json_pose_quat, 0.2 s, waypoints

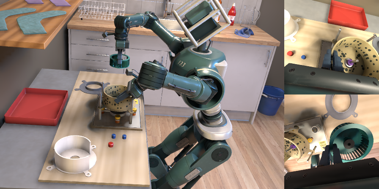R 403 -183 224, -1 0 -100, 0 -100 0, 9. L 397 106 147, 73 -4 -68, -6 -100 0, 7. Base. Camera 389 1326 800, -7 -89 -45, -99 3 9
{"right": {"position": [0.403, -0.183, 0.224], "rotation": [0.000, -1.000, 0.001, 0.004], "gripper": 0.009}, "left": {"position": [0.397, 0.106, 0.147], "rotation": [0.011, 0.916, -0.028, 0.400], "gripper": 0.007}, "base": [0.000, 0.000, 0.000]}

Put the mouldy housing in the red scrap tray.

{"right": {"rotation": [-0.001, -1.000, 0.001, 0.004], "gripper": 0.000}, "left": {"position": [0.397, 0.107, 0.159], "rotation": [0.009, 0.916, -0.022, 0.400], "gripper": 0.000}}
